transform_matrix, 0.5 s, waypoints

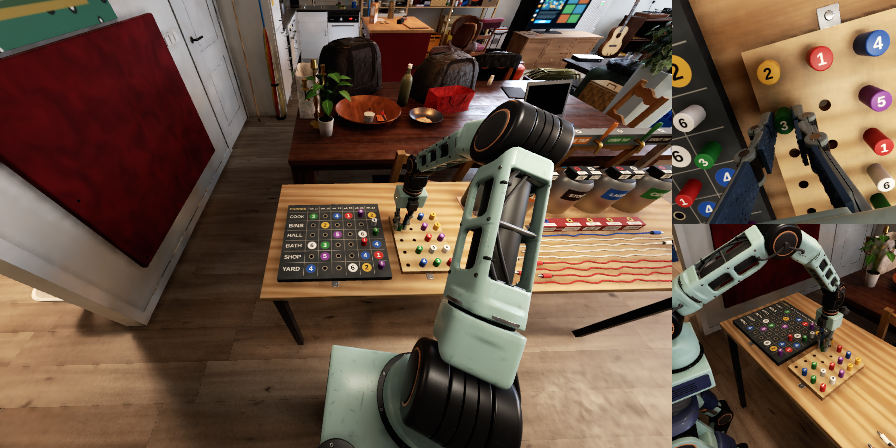R 594 -41 852, 0 0 -100, 15 -99 0, 21. Base. Camera -4 144 1536, 64 8 -77, 12 -99 0
matrix: 0.989 0.150 -0.003 0.594 0.150 -0.989 -0.004 -0.041 -0.003 0.004 -1.000 0.852; gripper: 0.021
base: 0.000 0.000 0.000

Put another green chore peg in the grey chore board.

matrix: 0.989 0.150 -0.003 0.595 0.150 -0.989 -0.005 -0.025 -0.004 0.005 -1.000 0.893; gripper: 0.012
